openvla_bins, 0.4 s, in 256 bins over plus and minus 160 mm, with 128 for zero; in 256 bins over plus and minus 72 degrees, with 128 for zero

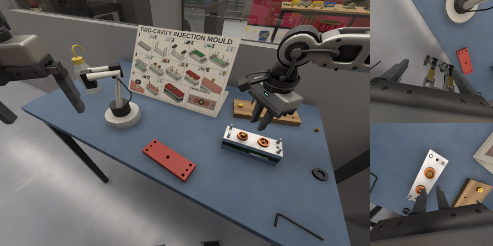R 215 -1 425, 0 70 72, -32 -68 66, 24. L -269 -23 278, 0 70 71, 97 -18 18, 110. Base. Camera 1252, 0 -70 -71

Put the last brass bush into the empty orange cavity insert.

199 121 144 128 128 128 66 128 128 128 128 128 128 255 128 128 128
